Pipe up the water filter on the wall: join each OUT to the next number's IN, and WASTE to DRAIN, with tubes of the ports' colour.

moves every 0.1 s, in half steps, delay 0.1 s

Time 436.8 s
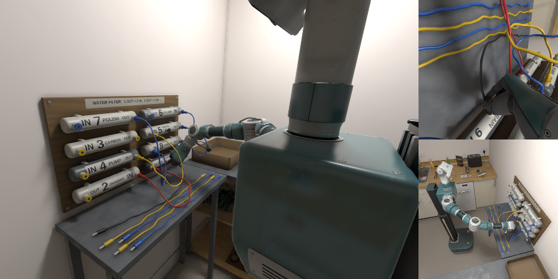C516 R461608497458568560460545420000t516540625i517552626m506544568r490540560l479539554e549544438

R492498497m500500497l500501498
Rm500500497r500501498
Rm500501498r500501499l500501499
Rm500501498
R492496497r499501499l500501499
R487496498r499501499
R483496497r500501499
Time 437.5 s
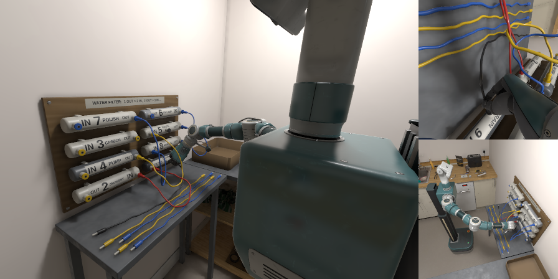C516 R461608497458568560460545420000t516541625i517551625m507545562r490542556l478542551e548545438

R482496498r500501499
R480496500
R477496500
R479496501
hold
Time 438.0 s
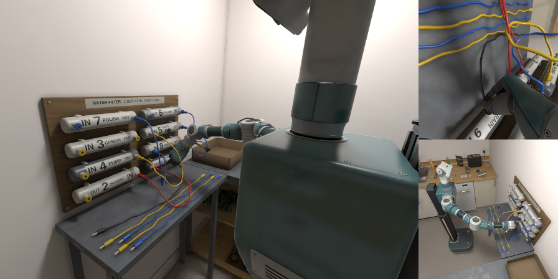C516 R460608497459569560460545420000t516541625i517551625m507545562r490543556l478542551e546545438

hold
R480492500
R479490501
R476492501
R475494500
R473496501
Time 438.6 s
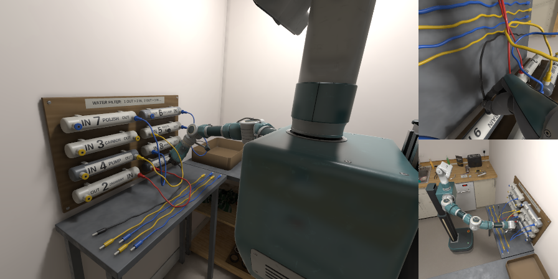C516 R460607498459569560460545420000t517541625i517551625m507545562r490543556l478542551e545545438

R473498501
R474496502
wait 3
R474496502
hold
hold
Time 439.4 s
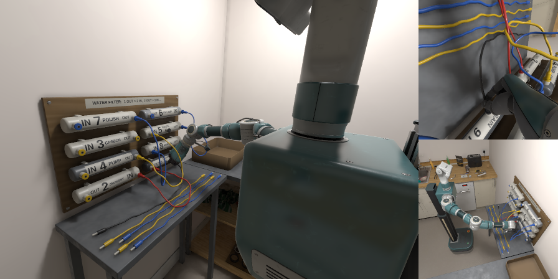C516 R460607498459569560460545420000t517542625i517551625m507545562r490543556l478542551e545545437

R474494502
hold
R474494502
R472496502
R470496504
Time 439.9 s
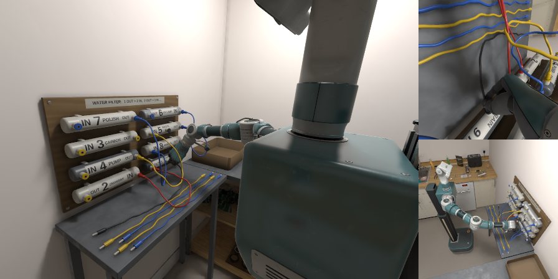C516 R459607498459569560460545420000t518542625i517551625m507545562r490543556l478542551e544545437

R469498505
hold
R472496505
hold
hold
R470496504
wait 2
R472494505
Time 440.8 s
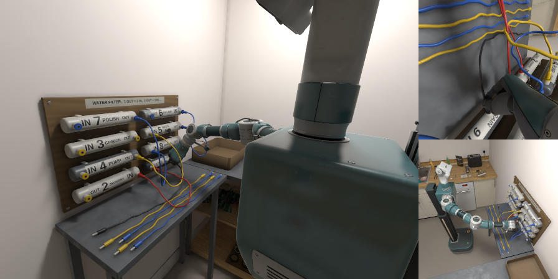C516 R459607498459569559460545420000t519542625i517551625m507545562r490543556l478542551e543545437

hold
R470494506
R467496506
R467498506t499530485i505472485
R469496505
R469494508i505471485
hold
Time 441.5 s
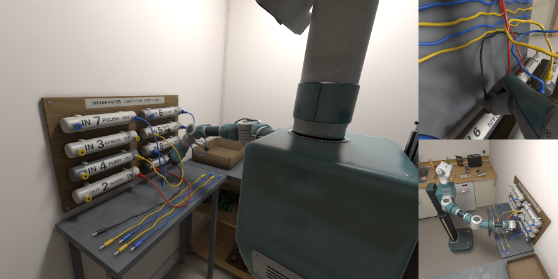C516 R459607498459569559460545420000t521542625i517552626m507545562r490543556l478542551e542546437

hold
R472492505
hold
hold
R472488505
R473486507
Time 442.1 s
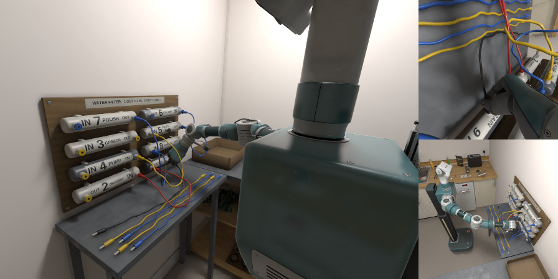C516 R459608498459570559460545420000t522543624i517552626m507545562r490543556l478542551e542546437

R470486506
R467488506
R466490508
hold
R467490509
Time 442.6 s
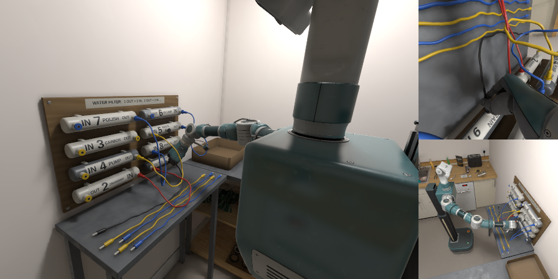C516 R458607498460570559461545420000t523543624i517553626m507545562r490543556l478542551e541546436

R469488511
R467488509
hold
hold
hold
R479486507t497526487
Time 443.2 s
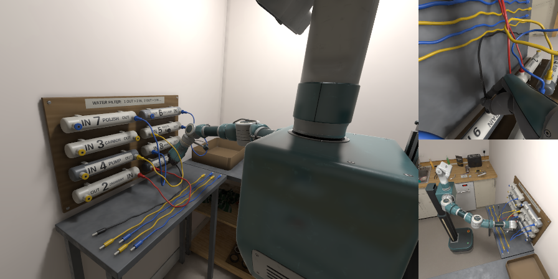C516 R458608499460570559461545420000t524544624i517553626m507545562r490543556l478542551e540546436

R490484507t495518492i503479490m500500502r500500502l500499501
R496484507503500506500t493500498i500496497m500499506r500498506l501499503
R501482504t492486500i498510499m500497509l500499505
R504476496501502504500t491483501i498512499m500499508r500498507l500499504
R510470485500506503500t489480502i498512500m500500505
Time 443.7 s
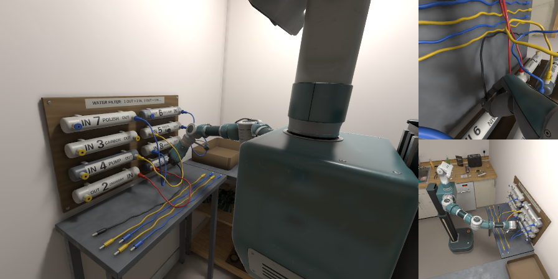C516 R459607499458569559461545420000t521539623i516559625m507543570r490541561l478540555e544545437

R523470478497512497500t495491501m500500502r500500504l500500502e537472509
R530468479494518497500t499498500i499501500m500500502
R534458481492524497500t501502500l501500502
R540448481490528498500i500498500
R546434478489532500500
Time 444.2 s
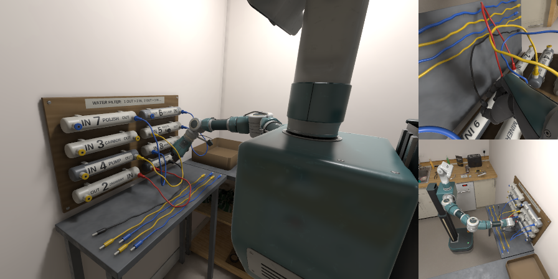C516 R467596494470573562447541426012t514528624i515566625m507543574r490540566l479540558e558536440

R549426473487536501500l500500501
R546426464486536503500e559458495
R539432460486536503500l500499501e550464494
R531438454484536501500
R522446445483536503500
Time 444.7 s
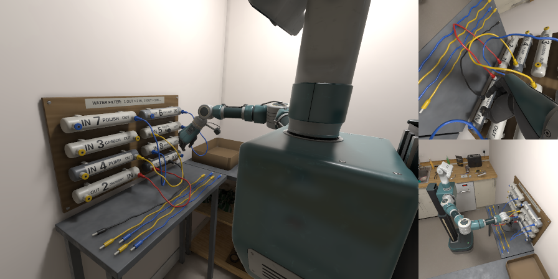C516 R478578485488580559424531443012t514528624i515566625m507543574r490540566l478539559e573527438

R513454438483536503500
R507462432482534501500
R496470426482534501500
R492476422480534502500
R485484418477532502500e493482498
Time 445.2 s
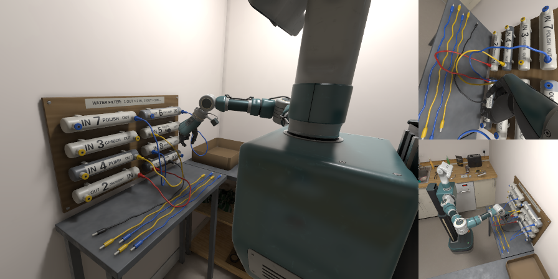C516 R480569469502588548410522463012t514528624i515566625m507543574r490540566l478539559e578523437

R480488416477532502500
R476492415477532502500
R475498413479532504500
R472502413477530505500
R469506413476530507500e472486499
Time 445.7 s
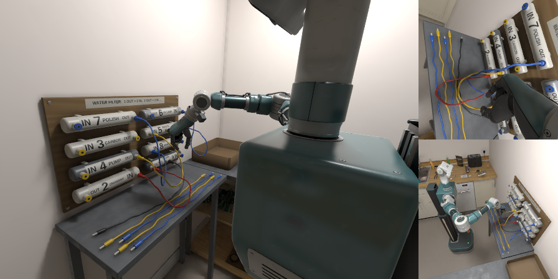C516 R474568446510596528402514488012t514528624i515566625m507543574r490540566l478539559e574519437

R465510414476530507500
R461512416476530507500
R459518417476530507500
R458522421476530509500
R453528426477530511500e455502499
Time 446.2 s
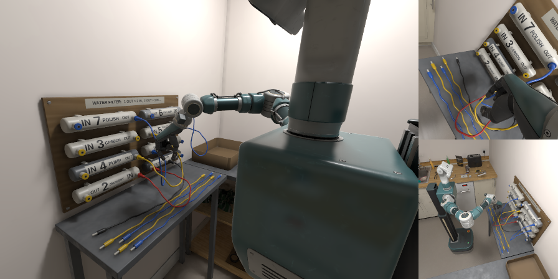C516 R463572424508600504401507513012t514528624i515566625m507543574r490540566l478539559e564516437

R452534430476530509500e451502498
R447538437476528509500
R445544442476528512500
R440550452476528512500
R439556459476530512500
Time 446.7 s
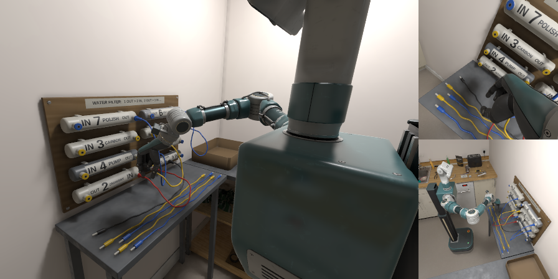C516 R448582406495598481407503537012t514528624i515566625m507543574r490540566l478539559e550519437

R436564468477530514500
R434568475479528512500
R434570480479526512500e446558488
R435570487479526512500
R444566493481524512500
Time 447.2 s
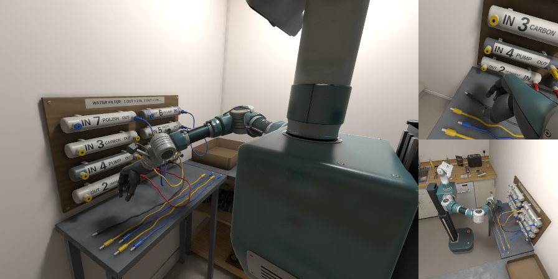C516 R429600399478591465419503559012t514528624i515566625m507543574r490540566l478539559e535532435

R453558495486522511500
R469548494490518510500
R480536491494512508500
R490518493499506504500
hold
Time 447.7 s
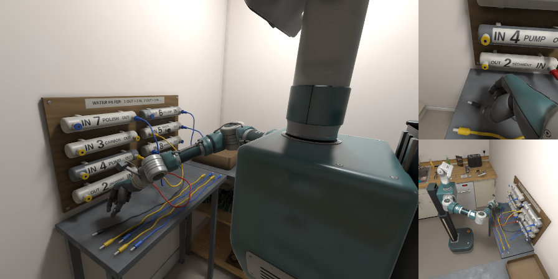C516 R419613398465584459429504570012t514528624i515566625m507543574r490540566l478539559e527548431

hold
R501500499
hold
hold
R501500499
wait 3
R493510490501502501500
R485524481
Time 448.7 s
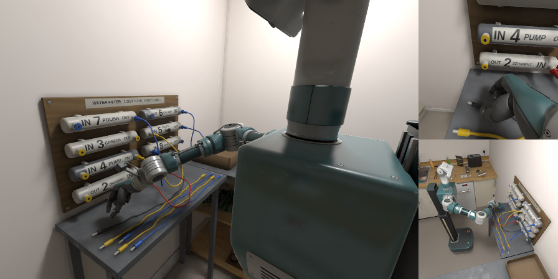C516 R419613398465585460429504570012t514528624i515566625m507543574r490540566l478539559e527549431

R481534474503502503500e472526480
R478538474503504503500
R482542478503504503500
R489540486
R496530493
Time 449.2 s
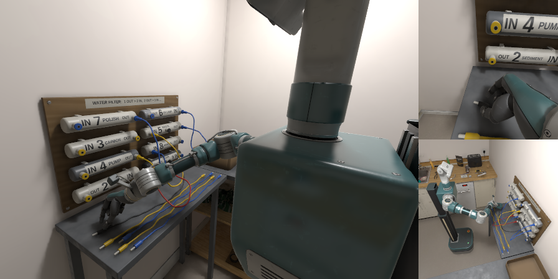C516 R414622393462585463431501572012t514528624i515566625m507543574r490540566l478539559e521557426

R500522497
hold
R501504496
R501504496500500500500
hold
Rt500502500i500498500
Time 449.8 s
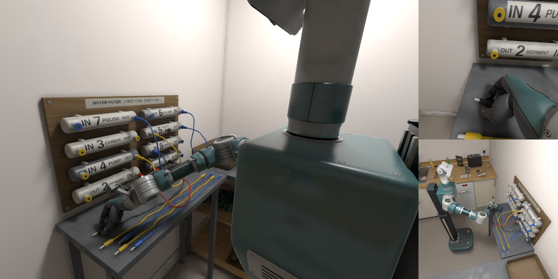C516 R414627393461584463431500572011t515528624i515566625m507543574r490540566l478539559e521561425

Rt499504500i500496500
hold
Rt499504500i500496500
Rt499504500i500496500
Rt499504500i500496500
Rt499505500i500495500
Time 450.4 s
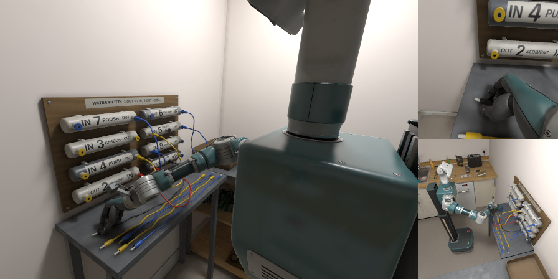C516 R414627393461584463431500572005t516532625i515561625m507543574r490540566l478539559e521561425

Rt499505500i501495500
R500504497t499504499i500496499
Rt499508497i501493497m500500498r500500498l501500499
Rt500512495i502489495m500500497r500500497l501500497
Ri502490496m500500497
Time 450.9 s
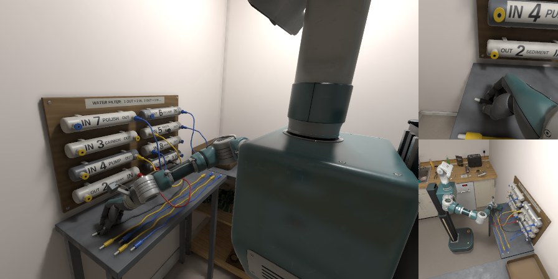C516 R413627393461584463431500572002t516534625i516558625m507543573r490540565l479539559e521561425

Rt500513496i502489497m500500497r500500497l501500497
Rm500500497r500500497
Rm500500497l500500498
Rm500500497r500500497l500500498
hold
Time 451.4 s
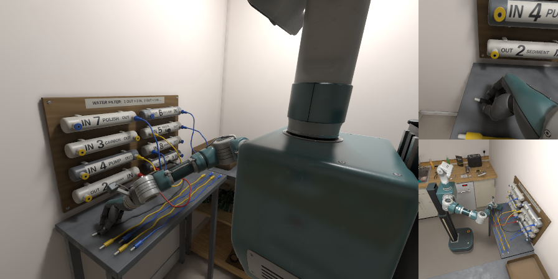C516 R413627393461584463431500572001t516534624i516558626m507543568r490540560l479539554e521561425

Rm500500497r500501497l500501498
hold
Rm500500497r500501498
Rm500501498r500501498l500501499
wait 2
Rt500512496i501490496m500501499r499501499l500501499
R501502499
R501498499t500511497i501491497r499502499
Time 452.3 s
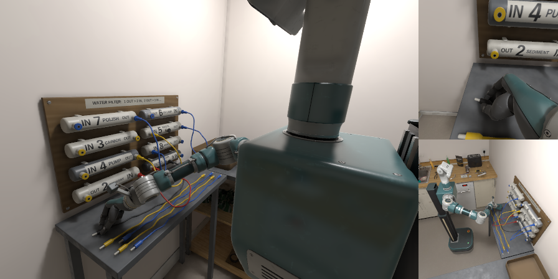C516 R413627393461584463431500572002t516534624i516558626m507545564r490542556l478541551e521561425

R501496499r500501500
Rt500509498i501492498
R501496496t500505498i501495498m500499501r500500501l501500501
Rt500504499m500499502r500499502l501499502
R500498497m500499503r500499503l501499503
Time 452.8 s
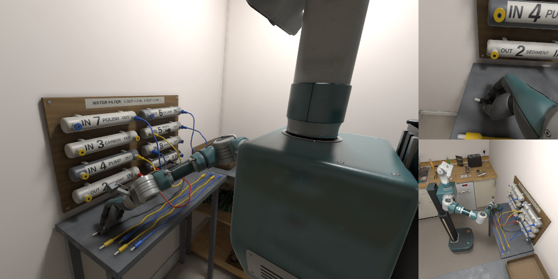C516 R414627393462584463431501572002t516535625i516559626m507545563r490543556l478542551e521560425

Rt501507498i501494498m500499503r500499503
Rt501511497i501491498m500500501r500500501
Rm500501499r500501498l500500499
R501498496i501490497m500501498l500501498
R501496496m500501498
